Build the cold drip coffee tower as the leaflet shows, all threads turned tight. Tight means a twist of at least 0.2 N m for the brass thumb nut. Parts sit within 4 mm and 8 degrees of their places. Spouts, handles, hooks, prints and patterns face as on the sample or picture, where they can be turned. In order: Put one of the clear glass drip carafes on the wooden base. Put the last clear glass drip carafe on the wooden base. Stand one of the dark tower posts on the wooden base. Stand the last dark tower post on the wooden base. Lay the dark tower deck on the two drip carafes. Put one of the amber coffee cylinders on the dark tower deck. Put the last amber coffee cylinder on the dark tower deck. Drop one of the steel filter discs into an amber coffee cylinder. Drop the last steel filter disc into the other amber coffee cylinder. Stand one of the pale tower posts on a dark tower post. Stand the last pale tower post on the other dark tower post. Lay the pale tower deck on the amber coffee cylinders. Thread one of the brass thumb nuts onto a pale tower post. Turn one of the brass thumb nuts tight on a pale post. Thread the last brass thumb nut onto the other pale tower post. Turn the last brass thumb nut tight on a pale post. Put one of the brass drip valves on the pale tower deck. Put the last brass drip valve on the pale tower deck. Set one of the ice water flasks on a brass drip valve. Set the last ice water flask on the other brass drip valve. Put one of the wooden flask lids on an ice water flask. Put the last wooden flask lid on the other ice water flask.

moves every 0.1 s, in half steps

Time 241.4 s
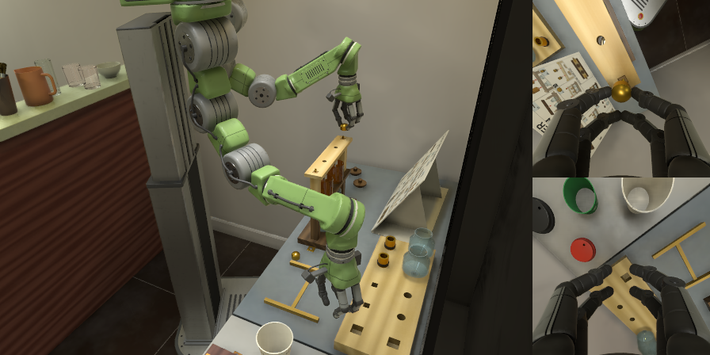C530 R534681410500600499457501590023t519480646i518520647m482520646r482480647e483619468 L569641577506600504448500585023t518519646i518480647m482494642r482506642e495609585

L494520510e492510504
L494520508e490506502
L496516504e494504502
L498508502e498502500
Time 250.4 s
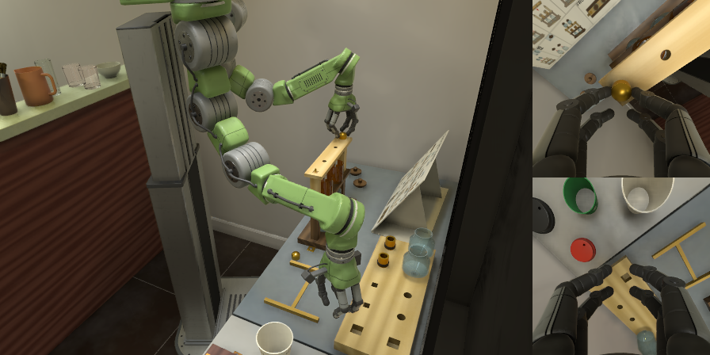C530 R534681409500600499457501590023t519480646i518520647m482520646r482480647e483618468 L563650580497600507407500465025t518520647i518480647m482483645r482515646e492613585

L498498502m500507497r500492497
Lt500491497m500504499
Li500513496r500498500
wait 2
L498496504
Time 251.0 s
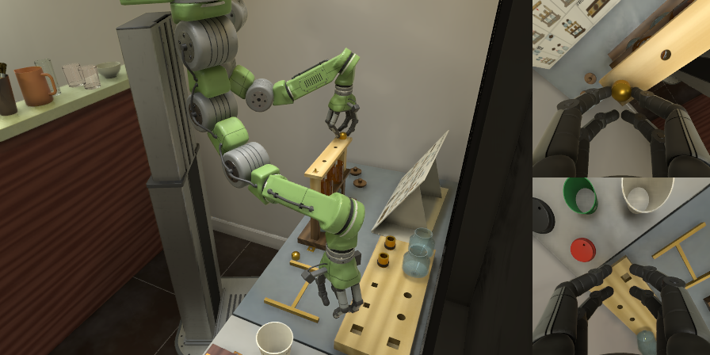C530 R534681409500600499457501590023t519480646i518520647m482520646r482480647e483618468 L563650580497600507407500465024t519520646i518480647m482490643r482508643e492613585

hold
hold
hold
Re500502500 L504498502500546500500e494480500
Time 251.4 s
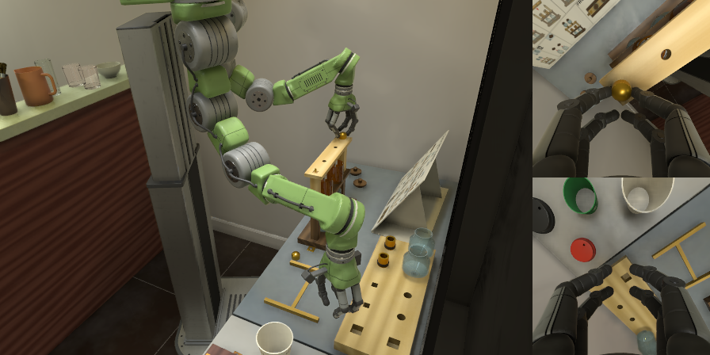C530 R534681409500600499457501590023t519480646i518520647m482520646r482480647e483618468 L563650580497600507406500465024t519520647i518480647m482490643r482508643e492613585

L510498502500592500500
L514498500498610498500
L514498498498612498500
L512498494500610500500
